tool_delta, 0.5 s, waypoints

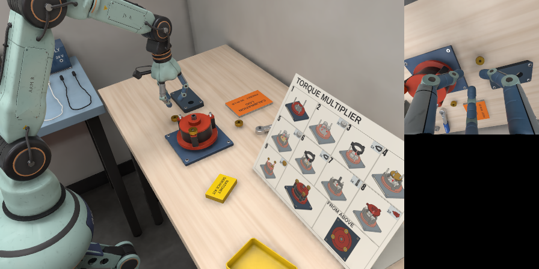R -193 683 1068, 1 100 0, 34 -1 94, 34, tips 0 -25 147, 22 13 147, -21 13 147. Base. Camera 791, -8 62 78, 99 14 0

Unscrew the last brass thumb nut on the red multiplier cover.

R414408472500500585502t500500499i500500500m500500500 B500500500
